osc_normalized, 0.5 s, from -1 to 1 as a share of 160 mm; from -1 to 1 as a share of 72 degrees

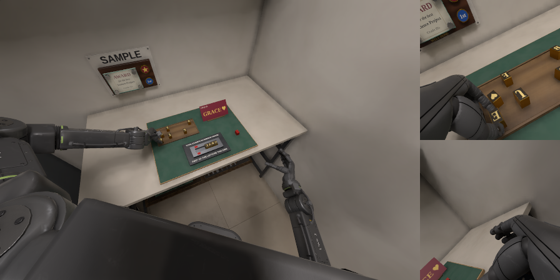R 485 -190 74, 62 78 -10, 79 -61 7, 81, tips 13 -10 103, 18 89 104, 3 90 105, -11 90 102, -24 88 86. L 480 370 38, 20 -25 -95, -79 -61 -1, 10, tips 12 -23 105, 13 -53 105, 6 -37 62, -8 -34 55, -18 -33 49. Base. Camera 123 18 624, 57 14 -81, 23 -97 0

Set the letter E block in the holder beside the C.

[0.000, 0.000, 0.000, 0.000, 0.000, 0.000, -1.00, 0.000, 0.000, 0.000, 0.000, 0.000, 0.000, 0.000, 0.000, 0.000, 0.000, 0.000, 0.000, 0.000, 0.000, 0.000, 0.000, -0.057, 0.128, -0.008, 0.007, 0.000, 1.00, 0.000, -0.011, -0.002, -0.002, 0.007, 0.002, 0.000, -0.001, -0.025, 0.000, 0.000, -0.015, 0.006, -0.006, -0.008, 0.000, 0.000, 0.000]
